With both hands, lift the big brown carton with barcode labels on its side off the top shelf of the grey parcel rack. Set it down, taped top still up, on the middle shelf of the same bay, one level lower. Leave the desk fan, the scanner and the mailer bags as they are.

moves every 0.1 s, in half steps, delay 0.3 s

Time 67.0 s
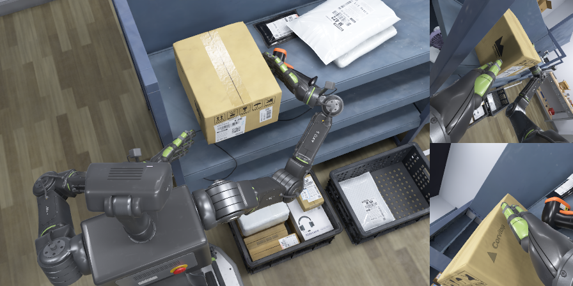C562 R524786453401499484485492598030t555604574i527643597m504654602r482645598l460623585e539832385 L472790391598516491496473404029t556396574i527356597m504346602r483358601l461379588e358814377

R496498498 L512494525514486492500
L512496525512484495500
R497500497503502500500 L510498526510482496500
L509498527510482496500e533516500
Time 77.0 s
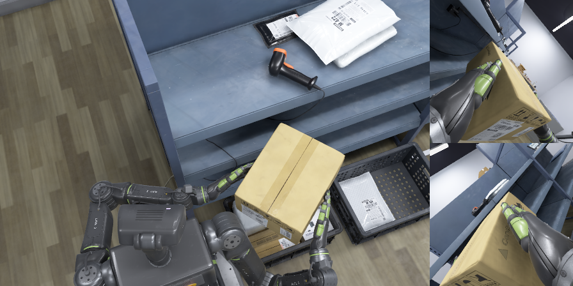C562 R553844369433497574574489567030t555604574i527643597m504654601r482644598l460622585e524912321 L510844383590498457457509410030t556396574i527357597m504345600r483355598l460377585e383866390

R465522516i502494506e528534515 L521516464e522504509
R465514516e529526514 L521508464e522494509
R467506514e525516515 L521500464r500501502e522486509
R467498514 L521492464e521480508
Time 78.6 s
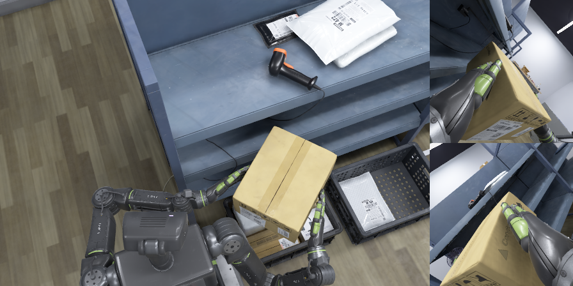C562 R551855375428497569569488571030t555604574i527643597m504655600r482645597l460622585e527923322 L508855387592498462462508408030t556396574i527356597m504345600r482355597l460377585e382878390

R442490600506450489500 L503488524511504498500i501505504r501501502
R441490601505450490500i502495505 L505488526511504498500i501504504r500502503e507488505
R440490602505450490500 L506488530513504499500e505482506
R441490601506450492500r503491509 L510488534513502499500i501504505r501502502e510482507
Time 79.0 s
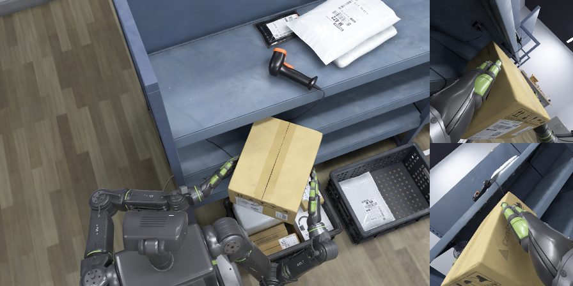C562 R548855392418497557557488581030t555604574i527644597m504655600r482645597l460622585e533923331 L503854397597498476476508403031t556396574i527356596m504344599r482354596l460377585e379880389

R440490600506448492500m509469524r503491510 L513490537513502499500i501505506r501501501
R441488601506448492500 L517490539513502502500i501505506
R442486600506450492500 L520488542513502502500i501505506r501503503e518472511
R444488596507450493500i501494506 L522488545513502502500e518460513
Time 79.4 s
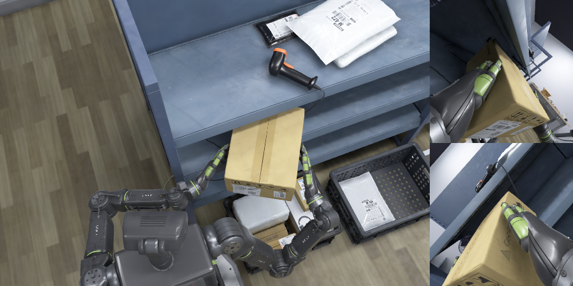C562 R543855413409497540541488591030t555604574i527644596m504655600r482645597l460622585e540921343 L499855409600498495495508400031t556396574i527356596m504344599r482354597l460377585e378882388

R446488594507450493500 L525488548513502502500e522466512
R447486593507450493500r503490510 L528488551511502503500e531478510
R447486590507450493500 L531488554511502503500i501505506e531466512
R447484587510452493500 L532486552511502503500m515532524e529454514
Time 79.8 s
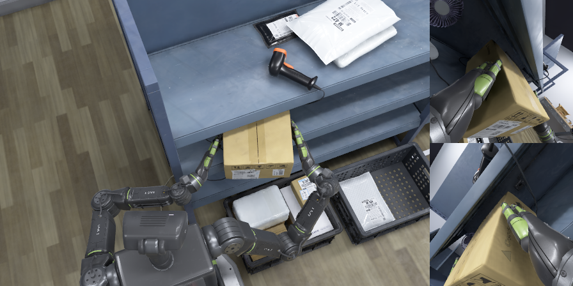C562 R540855439402496520520488597030t555604574i527644596m504655600r482646597l460622585e549913361 L497855425599498516516509402031t556396574i527356596m504344599r482355597l460377585e382882389

R449482586509452495500i502494507 L533482554513504505500i502505506e535460511
R452482575510454496500r503489511 L533482551511506506500r500503503e538470509
R454482559510456496500 L532482544510508505500e537474507
R456482544510460496500 L531484537510510505500r500503503
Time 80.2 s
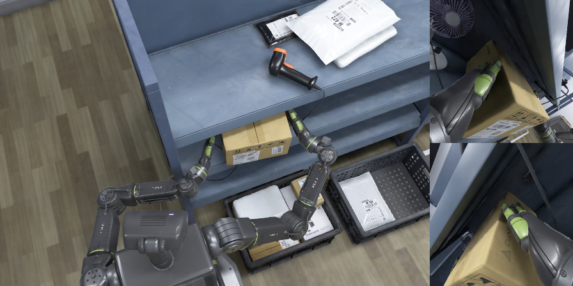C562 R537855459400497504504488599030t555604574i527644596m504655600r482646596l460622585e553904374 L497855438595498531531508405031t556396574i527356596m504344599r483355597l460377585e386879390

R460496518509466495500 L530498524510514505500r500503504
R465516497507470496500i501494506 L529514511507520505500r500503504
R467526485506474497500r504489511 L530522500i501505506
R467524479504476499500r504489511 L530524494506526503500r500502502e499504499
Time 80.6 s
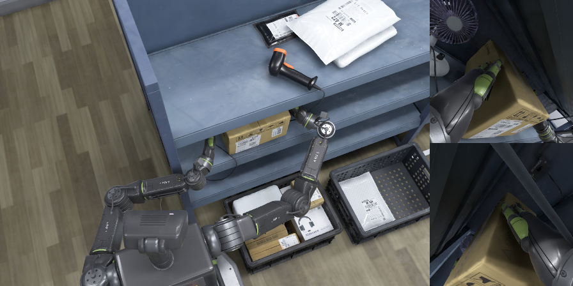C562 R534856476401497490490489599030t555604574i527644597m504655600r482646597l460622585e554887392 L497856450589498545545508411030t556396574i527356597m504345600r483356598l460377585e395878390

R466518475506476497500r504489511 L530518491506528503500m514531523
R466516475506476497500 L530516491i498505505m511530523r499502502
Rr501488511 L530510491i497508508m506530523r498502502
R467506476i497493507m505469524 L533502491503526503500i496507507m502529523
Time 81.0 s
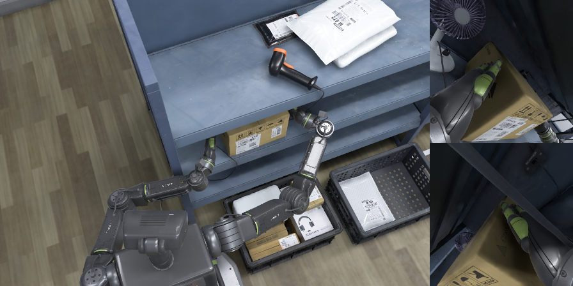C562 R534862477401497489489492599030t555604574i528644596m506655600r484645597l460622585e554888393 L497862451589498546546507411030t556396574i530357598m511346600r484356598l460377585e395882389

Li496504504m498528523
Ri496493508 Lm497528523r498501501
R465502477m503469524r498488512 L530498491i495503503m496528523
R474502481501478499500i495493508r497488512 L522498491500522503500i495503503m495528523
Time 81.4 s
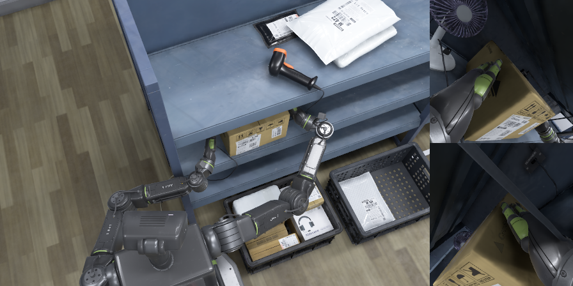C562 R534864477401498490490490599030t555604574i531644596m510655600r487645597l460622585e553889393 L497864451589498546546508411029t556396574i530358598m518347601r483356598l460377585e395884389

R484502485500484500500i494493508m502469524 L513500491500514503500i495503503m495528523r499501501
R492502491500490500500i494493507m502470523r496489510 L503502492500508503500m494527522
R499502493500494500500i495495505r495491508 L496502493499504501500m493525519r501499499
R506500495500498500500i497498502m500475518r495492507 L492502491499502501500i500498498m493523517e489496502
R514500498499502501500i500501499m498478515r496498502 L489504488499500501500i501497497m493522514e489496502
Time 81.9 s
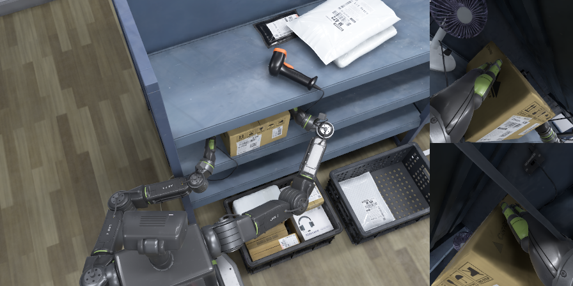C562 R535864478400497491492489599027t555604574i527641600m511650605r486641602l460622585e553889393 L496864450588498548548509413025t556396574i526361601m515351606r481357599l460377585e395885388

R529500493496506504500i502505494m498484510r499506495 L492506474497508503500i502496496m497511507r500499499
R547498483493508507500i502506494m497491505r501508492 L493506454498516504500m496503502
R565496467491508511500i502505495m497499501r502508492 L493508436498524504500m496495497e455504498
R577496453490510512500m495515490r501506494 L492508423498528504500m496482487e448502497
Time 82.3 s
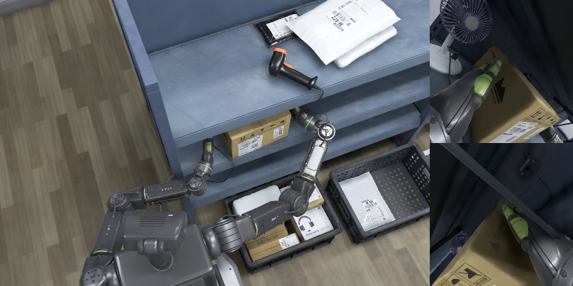C562 R537865479400496496497489599018t555604574i524637603m511637617r481633609l460622585e553890392 L493865449585499552552510415018t556396574i526359600m509366619r482356598l460377585e394885388

R575496436491508511500m496521485r501504496 L492504418499532501500m498480484e446502495
R570494419497504508500m497519485 L493502419500534500500m500484486e448502494
R559496410501502504500m499513488 L493502422500534500500m500491491e451498494
R550498404504500499500 L494502426500534500500e455498493
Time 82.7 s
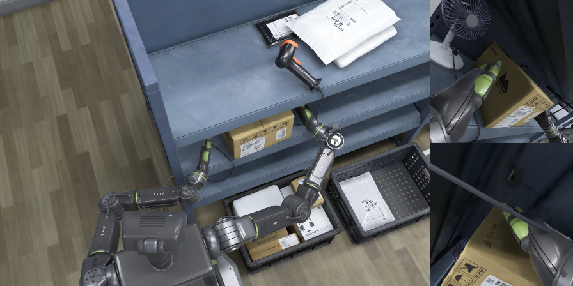C562 R550865473401486505505496600019t555604574i527643597m508632620r482643599l460622585e556892385 L492867436592502539538511408021t556396574i527356597m504364618r482355597l460377585e385886388

R542498401506498497500 L491502432499534499500m500498498e459512486
R541496400506496500500 L490500433499532499500e465526480
R533496409 L489498442501528499500e472530479
R527496420503498500500 L488500449501524499500e478524482
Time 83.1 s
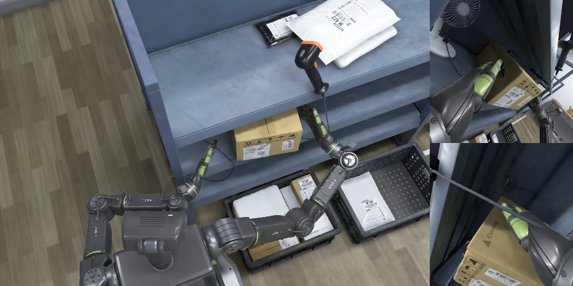C562 R562865455402480507508497600029t555604574i527643597m505652603r483645597l460622585e558897374 L491868418599502514514511402029t556396574i527356597m504347603r482355597l460377585e374886386

R520496433504498502500 L487500457500520500500e481518485
R513496447504498502500 L489500467500516500500
R510496466 L494498481
hold
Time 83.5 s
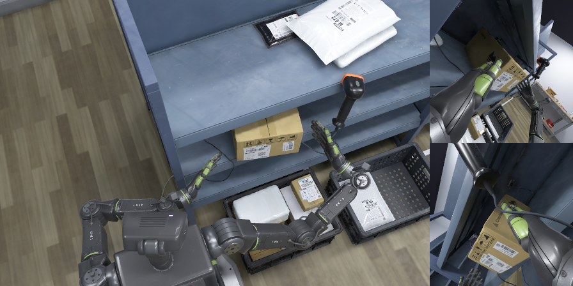C562 R571865433402479506507494600029t555604574i527643597m505653602r483645597l460622585e558901362 L488868402600502491491511401029t556396574i527356597m504347602r482355597l460377585e366893381

hold
hold
hold
hold
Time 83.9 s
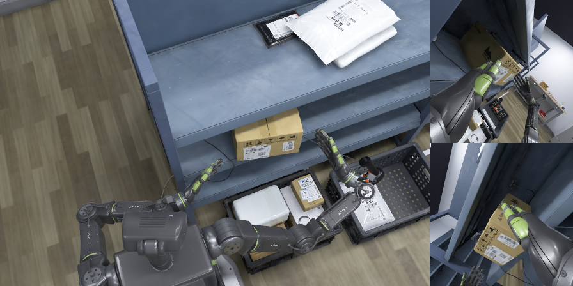C562 R572864427403478505506492599029t555604574i527643597m505653602r483645597l460622585e558901361 L487868398599502486486511402029t556396574i527356597m504347602r482355597l460377585e365893381

L499500501
R497498503 L497500503
hold
hold
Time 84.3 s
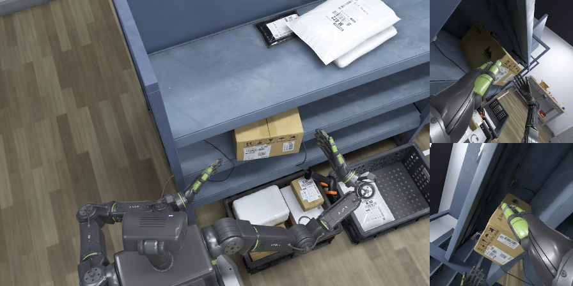C562 R572864427403478504506492600029t555604574i527643597m505653602r483645597l460622585e558901361 L487868399599502486486511402029t556396574i527356597m504347602r482355597l460377585e365893381

L499498501
hold
hold
Rt503498501i500498502
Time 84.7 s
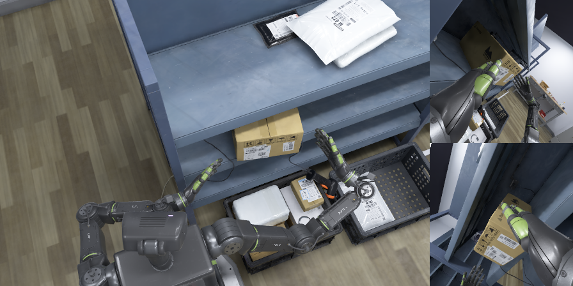C562 R572864427403478504506492599029t555604574i527643597m505653602r483645597l460622585e558901361 L487868399599502486486511402029t556396574i527356597m504347602r482355597l460377585e364893381

Rt519481511i498490510m500494506r500498502l500500501
Rt522452530i497482517m499479516r502489511l502498503
Rt501424544i495469523m499463521r503478517l506491511
Rt457409541m499463516r504473518l510486514
Rt444427523i498481510m500476508r503474514l510485513
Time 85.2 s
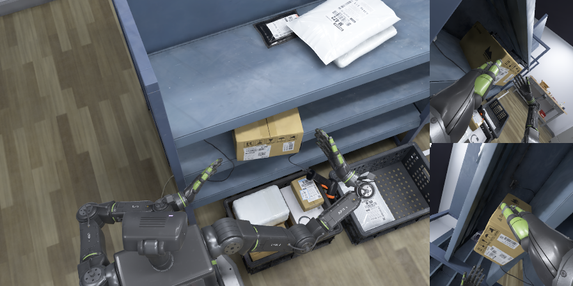C562 R572864427403478504506492599031t560600577i526641600m505652603r483645598l460623585e558901361 L487868399599502486486511402029t556396574i527356597m504347602r482355597l460377585e365893381

Rt457456505i499491504m500487502r502484507
Rt481480497r501490504l503495504
Rt489492498
R496498498497496508500t493511500i500488501m500489500r500487501l501492505
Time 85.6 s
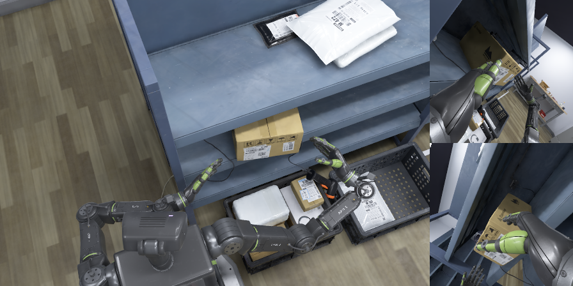C562 R572864427403478504506492599089t540507626i522610622m504612625r487617618l469610598e558901361 L487868399599502486486511402029t556396574i527356597m504347602r482355597l460377585e365893381

R492500491492486527500t495511501i500488501m500488500r500488500l501491505
R489504485487478542500t498514500i500487500m500488500r500489500
R492504483484470553500t499511500i500488500m500488500r500489500l501492503
R496504481482466560500t500504500i500497500m500499500r500493500l500494503
